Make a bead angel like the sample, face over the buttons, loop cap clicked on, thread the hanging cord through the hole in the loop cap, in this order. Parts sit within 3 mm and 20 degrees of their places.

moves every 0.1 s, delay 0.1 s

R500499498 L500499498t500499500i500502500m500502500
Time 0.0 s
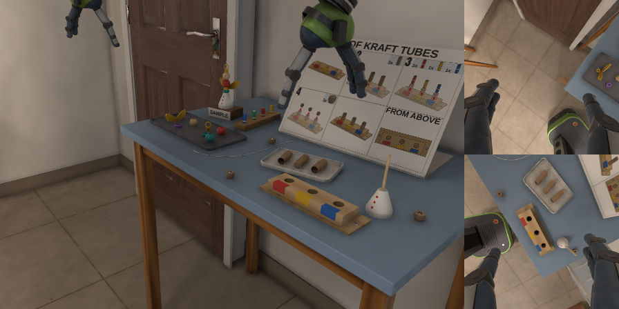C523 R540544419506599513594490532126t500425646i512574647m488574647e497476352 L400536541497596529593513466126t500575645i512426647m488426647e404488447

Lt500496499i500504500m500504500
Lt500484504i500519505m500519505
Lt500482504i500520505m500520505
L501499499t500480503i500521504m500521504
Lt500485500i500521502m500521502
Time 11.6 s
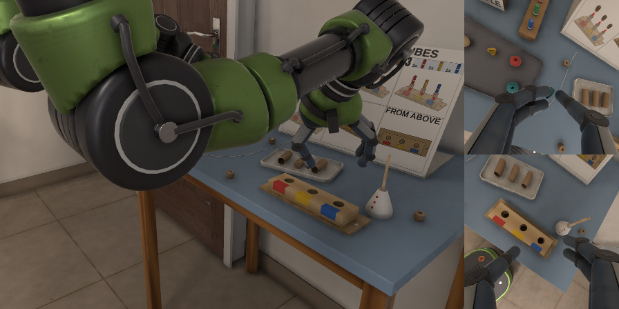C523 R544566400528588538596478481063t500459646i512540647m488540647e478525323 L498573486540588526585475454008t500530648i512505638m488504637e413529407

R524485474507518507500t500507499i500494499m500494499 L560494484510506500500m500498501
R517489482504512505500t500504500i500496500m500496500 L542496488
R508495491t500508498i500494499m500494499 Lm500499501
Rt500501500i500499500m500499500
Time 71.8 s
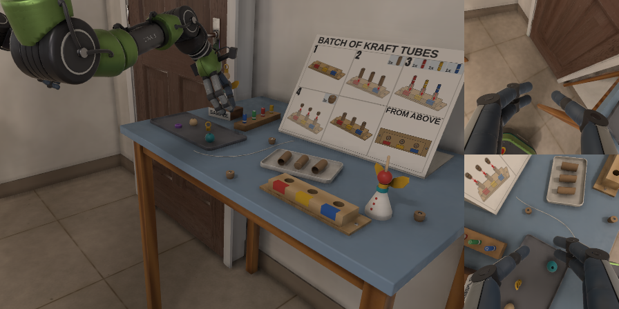C523 R494572501542590489477499403037t500473645i512526647m488526647e430525411 L370571552520581554597475502030t500524646i512477646m488477647e323528437

R460504549503487513500
R461505548502488514500
R464506545502488514500
R468510539502490512500
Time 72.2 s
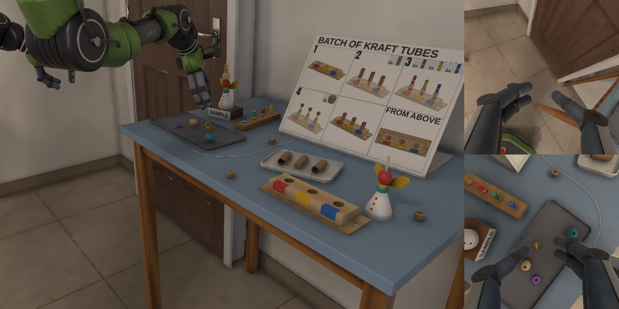C523 R481574517530595496490499400037t500473645i512526647m488526647e432523419 L370571552520581554597475502030t500524646i512477646m488477647e323528436

R475513531502491510500
R482515520501494507500
R490515511
R496511504
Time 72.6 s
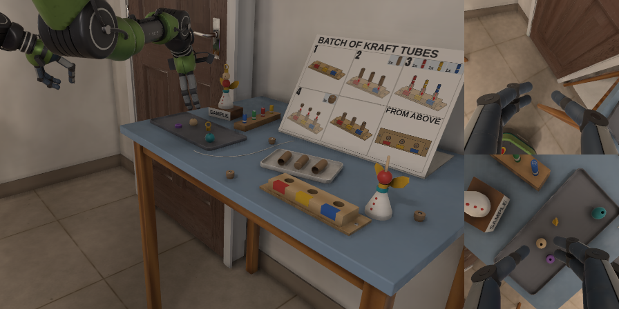C523 R472580528520598500500500400037t500473645i512526647m488526647e433518428 L370571552520581554597475502030t500524646i512477646m488477647e323528436

hold
hold
hold
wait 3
R501500498
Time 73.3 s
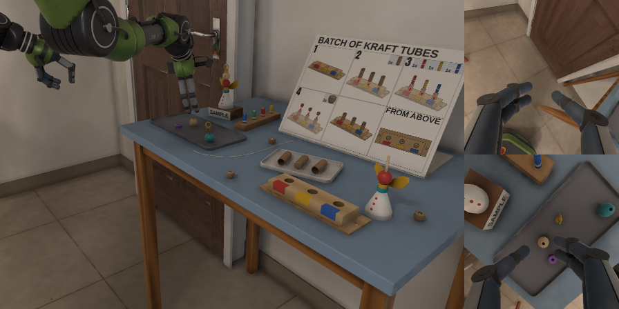C523 R472581528519598500501500400037t500473645i512526647m488526647e433518429 L370571552520581554597475502030t500524646i512477646m488477647e323528436

hold
hold
hold
R499507499
R498515498
